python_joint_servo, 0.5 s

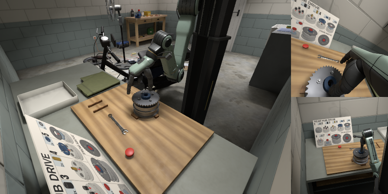R joints -36 10 137 -21 -110 27, 479 227 159, 5 10 -99, 100 -5 5, 65, tips 20 0 149, 20 116 151, 8 52 90, -13 49 79. Torso joints 594. Base. Camera 668 815 534, -29 -77 -56, -93 36 -2
arm.servo_j([-0.630, 0.172, 2.392, -0.373, -1.919, 0.467])
arm.gripper.move(0.065)
arm.move_thumb(0.020, 0.000, 0.149)
arm.move_index(0.020, 0.116, 0.151)
arm.move_middle(0.008, 0.052, 0.090)
arm.move_ring(-0.013, 0.049, 0.079)
torso.move(0.594)
base.move(0.000, 0.000, 0.000)

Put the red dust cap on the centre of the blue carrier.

arm.servo_j([-0.654, 0.264, 2.132, -0.240, -1.677, 0.773])
arm.gripper.move(0.042)
arm.move_thumb(0.020, 0.012, 0.149)
arm.move_index(0.020, 0.096, 0.150)
arm.move_middle(0.008, 0.053, 0.090)
arm.move_ring(-0.013, 0.049, 0.080)
